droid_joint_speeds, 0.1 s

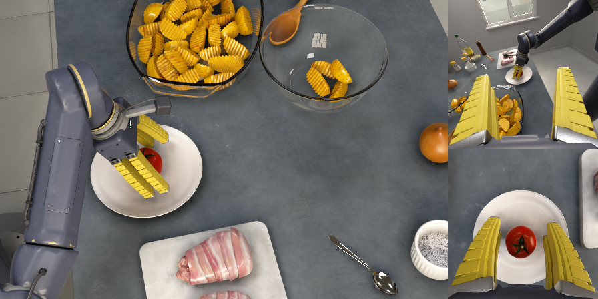R joints 40 40 -52 132 85 -135 -60, 515 -213 28, 45 -5 -89, -10 -99 0, 83. L joints 33 27 -7 121 -102 101 -66, 457 106 272, -8 -97 -21, -99 10 -6, 110. Camera 536 -906 1076, 8 56 -83, 99 -15 -1

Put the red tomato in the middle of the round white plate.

[0.11, 0.02, -0.05, 0.05, 0.16, -0.09, 0.15, 0.24, 0.00, 0.00, 0.00, 0.00, 0.00, 0.00, 0.00, 0.00]
